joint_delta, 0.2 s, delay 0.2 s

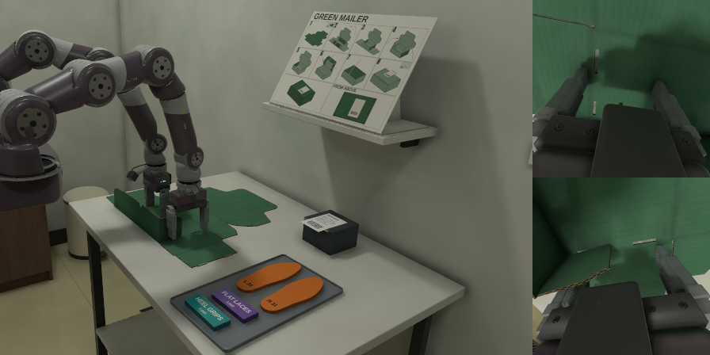R joints -10 68 -1 96 0 18 -82, 473 -118 27, -1 0 -100, 100 3 -1, 94. L joints -12 50 41 63 0 24 13, 477 97 15, 1 0 -100, 2 -100 0, 94. Torso joints 764. Base. Camera -124 -1204 632, 59 73 -33, 79 -61 5

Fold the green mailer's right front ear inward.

R421485515520506479576500 L500518501490501493487501 T499 B500500500
